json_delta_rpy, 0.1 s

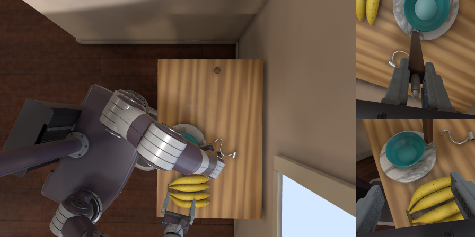R 366 -51 1032, -14 67 -73, 98 19 -2, 94. L 372 156 1088, -2 0 -100, -62 79 1, 21. Base. Camera 246 255 2172, -2 -2 -100, 90 43 -3

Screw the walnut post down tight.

{"left": {"position": {"x": 0.3, "y": 0.5, "z": -0.1}, "rotation": {"roll": -0.6, "pitch": -0.3, "yaw": -11.3}, "grip": 0.00}}
